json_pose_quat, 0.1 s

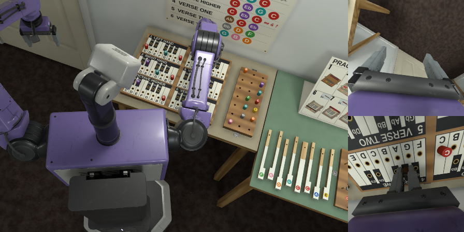R 581 -384 40, 0 0 -100, 41 91 0, 15. L 521 271 254, 0 0 -100, 0 100 0, 94. Base. Camera -269 -92 1290, 40 -11 -91, -8 -99 8
{"right": {"position": [0.581, -0.384, 0.040], "rotation": [0.001, -0.209, -0.978, 0.000], "gripper": 0.015}, "left": {"position": [0.521, 0.271, 0.254], "rotation": [0.001, 0.000, 1.000, 0.000], "gripper": 0.094}, "base": [0.000, 0.000, 0.000]}

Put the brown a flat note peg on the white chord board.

{"right": {"gripper": 0.029}}
